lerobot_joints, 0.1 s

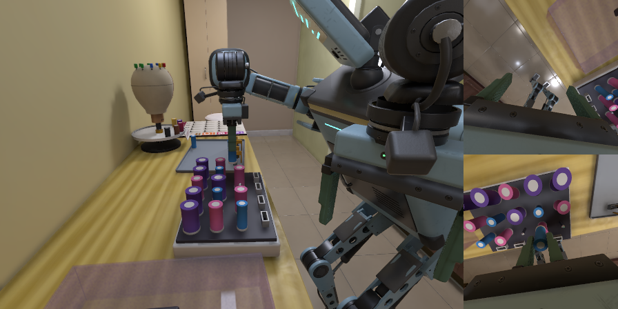R joints 142 30 -86 105 -71 98 -90, 461 -106 189, 0 0 -100, -22 -98 1, 24. L joints 18 125 32 119 126 -85 70, 404 331 219, 0 0 -100, 47 -88 0, 110. Torso joints 313. Base. Camera 619 498 414, -23 -90 -38, -97 26 -2
{"right_j1.pos": 141.7, "right_j2.pos": 30.2, "right_j3.pos": -86.3, "right_j4.pos": 105.4, "right_j5.pos": -70.8, "right_j6.pos": 98.3, "right_j7.pos": -90.3, "right_grip.pos": 22, "left_j1.pos": 18.4, "left_j2.pos": 125.1, "left_j3.pos": 31.8, "left_j4.pos": 118.7, "left_j5.pos": 125.6, "left_j6.pos": -84.8, "left_j7.pos": 69.7, "left_grip.pos": 100, "t1.pos": 313.4, "forward.pos": 0.0, "left.pos": 0.0, "turn_left.pos": 0.0}

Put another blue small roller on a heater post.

{"right_j1.pos": 141.7, "right_j2.pos": 23.1, "right_j3.pos": -87.2, "right_j4.pos": 102.4, "right_j5.pos": -71.2, "right_j6.pos": 95.8, "right_j7.pos": -87.1, "right_grip.pos": 19, "left_j1.pos": 18.6, "left_j2.pos": 125.0, "left_j3.pos": 31.9, "left_j4.pos": 118.6, "left_j5.pos": 125.7, "left_j6.pos": -84.9, "left_j7.pos": 69.7, "left_grip.pos": 100, "t1.pos": 312.2, "forward.pos": 0.1, "left.pos": 0.1, "turn_left.pos": 0.0}
